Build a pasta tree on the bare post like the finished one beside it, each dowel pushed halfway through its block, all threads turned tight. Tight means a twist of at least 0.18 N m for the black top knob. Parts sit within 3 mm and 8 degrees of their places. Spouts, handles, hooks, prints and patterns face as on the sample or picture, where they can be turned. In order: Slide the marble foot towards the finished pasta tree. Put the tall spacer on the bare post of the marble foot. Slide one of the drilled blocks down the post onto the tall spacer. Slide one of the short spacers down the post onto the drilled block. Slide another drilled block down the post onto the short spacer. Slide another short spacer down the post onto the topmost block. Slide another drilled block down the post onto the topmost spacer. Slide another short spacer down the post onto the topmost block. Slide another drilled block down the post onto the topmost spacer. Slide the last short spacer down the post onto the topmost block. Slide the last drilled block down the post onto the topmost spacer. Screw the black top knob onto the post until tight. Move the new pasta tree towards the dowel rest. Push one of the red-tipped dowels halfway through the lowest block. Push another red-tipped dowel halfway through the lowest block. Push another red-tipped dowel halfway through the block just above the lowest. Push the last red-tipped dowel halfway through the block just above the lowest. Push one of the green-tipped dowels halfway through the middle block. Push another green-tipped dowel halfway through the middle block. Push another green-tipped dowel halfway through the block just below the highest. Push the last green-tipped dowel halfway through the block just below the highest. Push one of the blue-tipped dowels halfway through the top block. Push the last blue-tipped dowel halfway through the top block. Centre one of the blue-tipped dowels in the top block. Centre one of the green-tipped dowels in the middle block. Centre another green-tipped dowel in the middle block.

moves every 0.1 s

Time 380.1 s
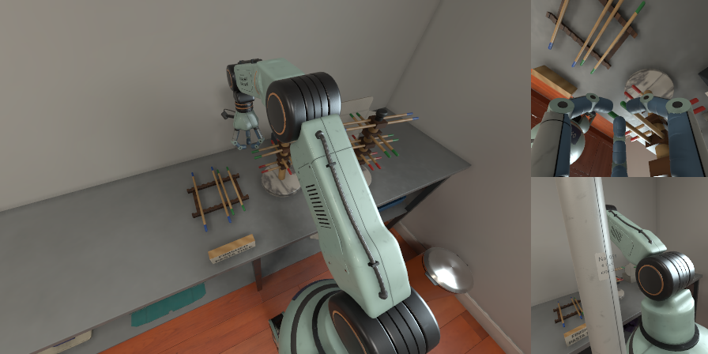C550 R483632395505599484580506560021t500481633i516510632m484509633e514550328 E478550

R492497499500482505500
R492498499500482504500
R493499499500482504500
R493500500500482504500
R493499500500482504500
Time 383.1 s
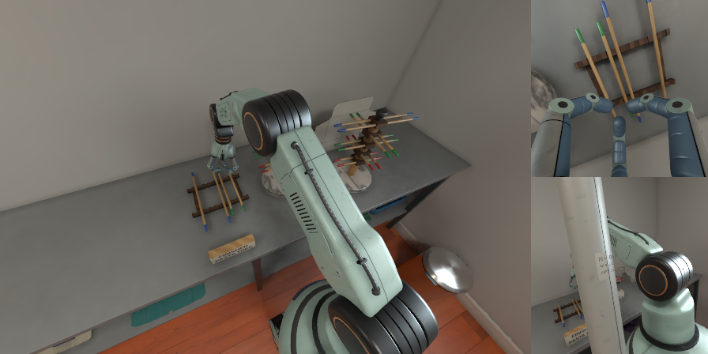C550 R455660388487599490408492539021t500481633i516510632m484509633e504559328 E478550

R496522496503482503500
R496521497504482503500
R497521497504482503500
R498520497503482503500
R499519498503483503500
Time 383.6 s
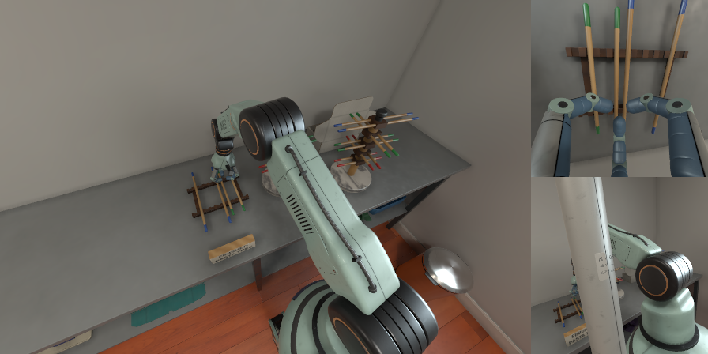C550 R453671386485598491401486505021t500481633i516510632m484509633e502563329 E478550

R499519498504483503500
R499519498504482504500
R499518498504482503500
R500517499504483503500
R500514499503486502500
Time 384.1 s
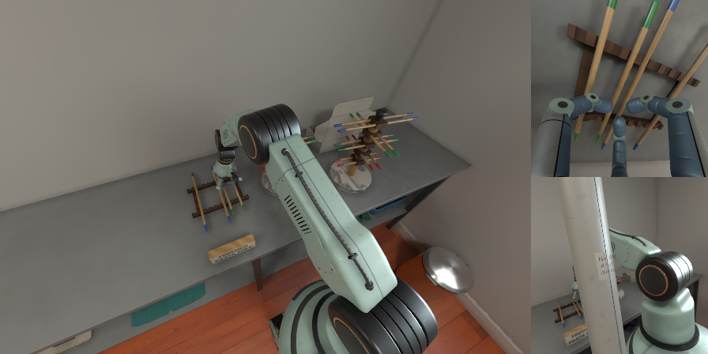C550 R453681385482598492406480472021t500481633i516510632m484509633e501567331 E478550

R500510500503490502500
R499505500502494501500
R500502500500497500500
R500501500500499500500
hold
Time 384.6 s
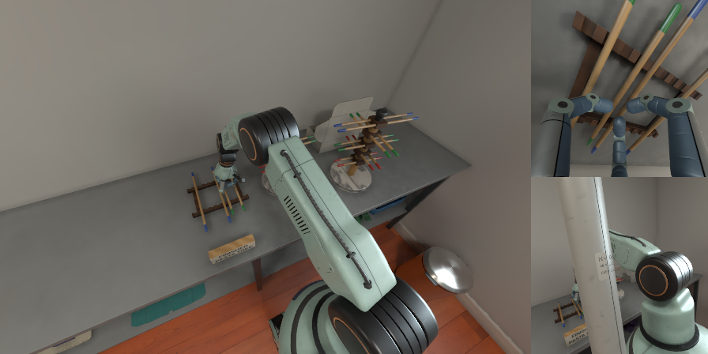C550 R453684385481598492410480461021t500481633i516510632m484509633e501569332 E478550

hold
hold
hold
R499506498
R497511496
R496513497
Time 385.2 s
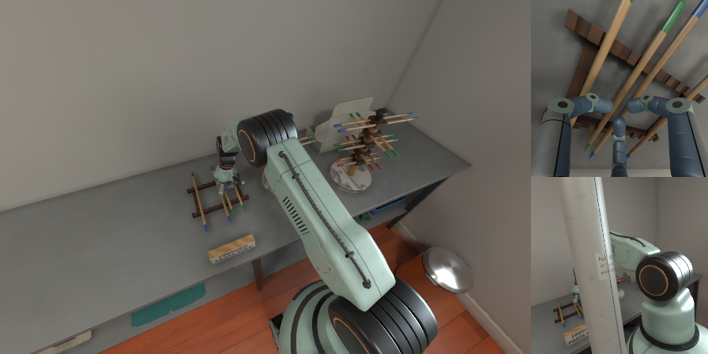C550 R452688384481598492410480461021t500481633i516510632m484509633e500570332 E478550

R497512498499500501500
R498512499
R498511500
R498506500
hold
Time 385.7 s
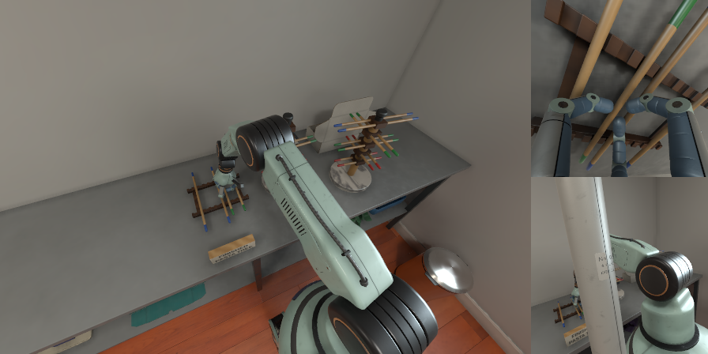C550 R451692383481598491410479461020t500482633i516509632m484509633e499575333 E478550

Ri500500501
Rt500504500i497498501m505498500
Ri496498501
Rt500505500i496498500m505498500
Rt500499500i495498500m505497500
Ri495497500m505497500
